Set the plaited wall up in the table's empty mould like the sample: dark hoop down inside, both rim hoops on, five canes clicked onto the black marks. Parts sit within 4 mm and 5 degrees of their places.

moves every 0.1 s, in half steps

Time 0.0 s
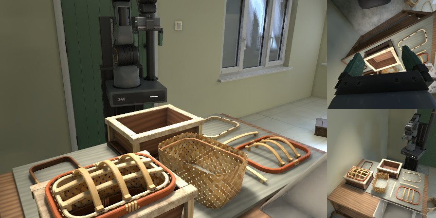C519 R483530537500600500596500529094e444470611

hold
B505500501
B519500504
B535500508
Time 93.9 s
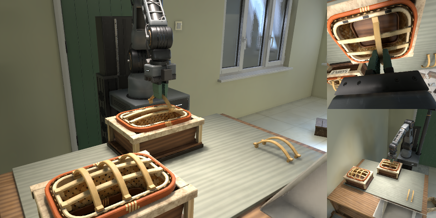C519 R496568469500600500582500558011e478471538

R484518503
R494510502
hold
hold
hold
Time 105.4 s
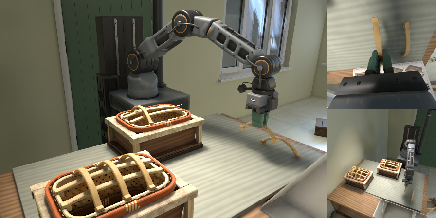C519 R580588456501600500582500557011e522507508

R409444513
R409446513
R409446515
R407448515
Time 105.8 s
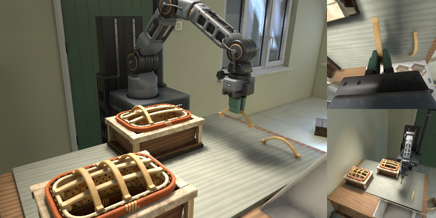C519 R559575459501600500582500557011e509490515

R407452515
R403456515
R401460514
R399466514
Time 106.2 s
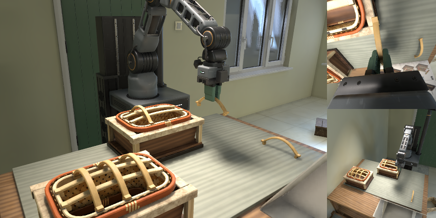C519 R538566462501600500582500557011e496480523

R399472514
R397480514
R395488514
R395500514
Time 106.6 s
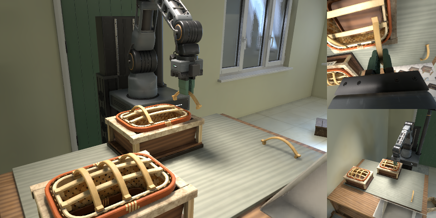C519 R519563465501600500582500557011e485474531

R395508514
R403518515
R413526513
R439530507
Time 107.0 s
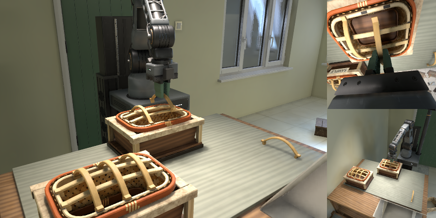C519 R497567468500600500582500557011e478472537

R466526501
R486518501
R494508500
hold
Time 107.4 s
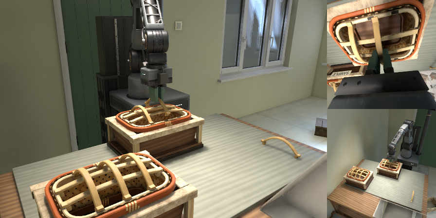C519 R494570468500600500582500557011e478472536

hold
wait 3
R490506495
R483512491
R487516491
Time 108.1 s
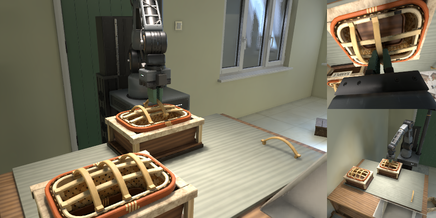C519 R492571467500600500582500557011e478472534

R496518496
R500518500
R500520502
R500520500
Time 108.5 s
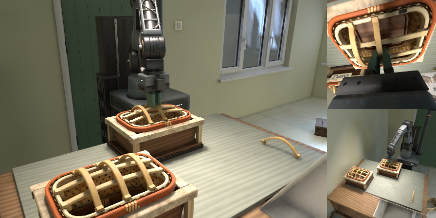C519 R492575467500600500582500557011e478473532

R500520500
R500520500
R500520500502502500500
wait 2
R500510500502500502510
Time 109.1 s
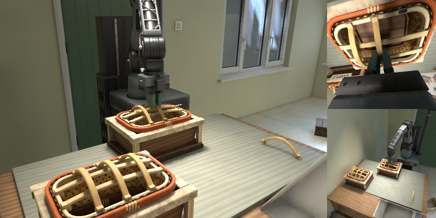C519 R492575467500600500582500557011e478473531

R500502500
R500500500
hold
hold
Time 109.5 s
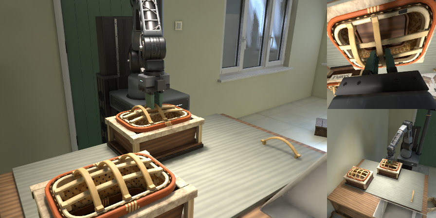C519 R492575467499600500582501557021e478473532

hold
hold
R498482500500500500507
R502462500500500500515
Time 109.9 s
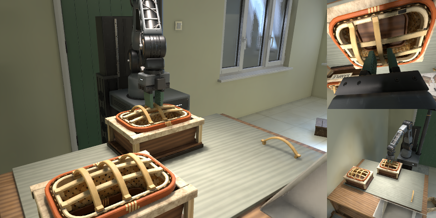C519 R492574467499600501582500557028e478473532

R524444500498500498500
R550440498
R579452494498500498500
R597468493496500498500
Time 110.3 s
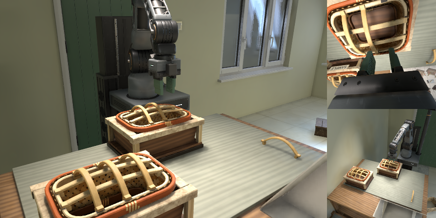C519 R504562466500600499582500557036e479472537

R609478494496500498500
R611482497496500496500
R611486497496500496500
R609490494496500496500
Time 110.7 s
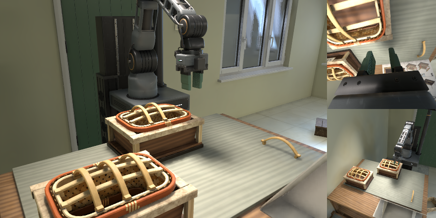C519 R527558466502600496582500557036e485473534

R611494495496500496500
R611496495494500496500
R611498495494500496500
R609502494494500496500
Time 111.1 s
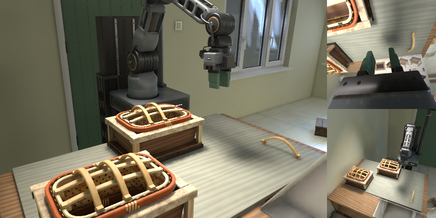C519 R547557465504600493582500557036e494477529

R611508493494500496500
R609518492494500496500
R607530494494500496500
R601544494494500496500
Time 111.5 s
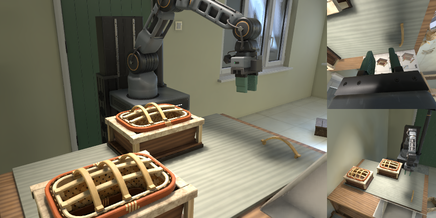C519 R572561464507599489582501557036e507484523

R595558495494500496500
R587568495496500496500
R579578494496500494500
R571584493494500496500
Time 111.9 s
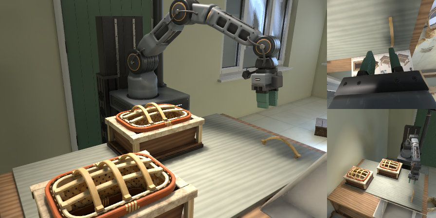C519 R590576463510599486582500557036e520496518

R561586495494500496500
R552582496496500496500
R536564497496500496500
R522544498
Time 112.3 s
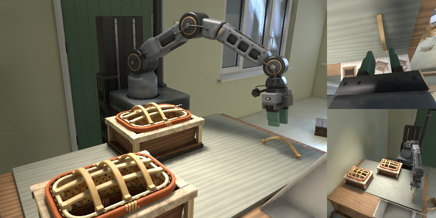C519 R600590463512598484582500557036e529508515

R510522499
R504510498
hold
R498502500
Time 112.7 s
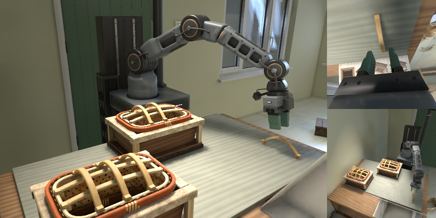C519 R601592463512598483582500557036e530511515

hold
hold
hold
R507516492500498500492
R513532485500498500488
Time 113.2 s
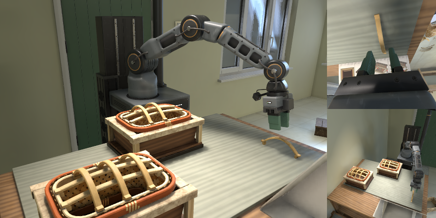C519 R601593462512598483582499558036e530512514

R513542485
R511540489498500500500
R506536494
R502530498
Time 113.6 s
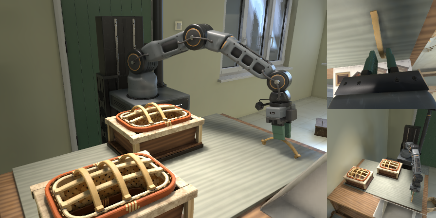C519 R603601460512598483582500558024e533519512

R500518500
hold
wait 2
R500498500500500500476
hold
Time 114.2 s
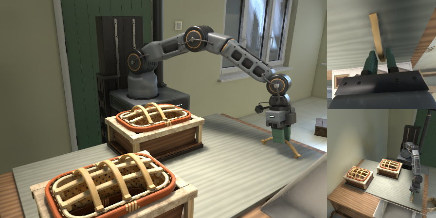C519 R603604460512598483582500558024e533521512

hold
hold
hold
hold
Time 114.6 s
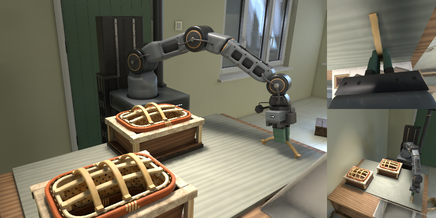C519 R603604460512598483582500558011e533520512

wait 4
R498484500
R494464502
R476444504
R453436506
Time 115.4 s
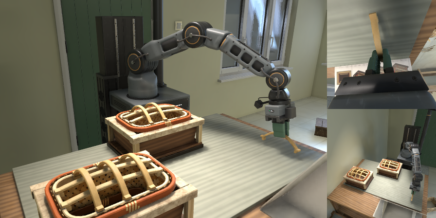C519 R601598460512598483582500558011e531515513

R429434509
R415440513
R409444513
R409444513502500502500
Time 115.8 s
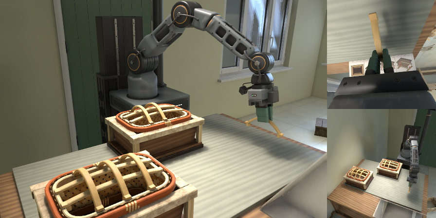C519 R585585462513598482582500558011e520497517

R409444513
R409446513
R407448513
R405452513
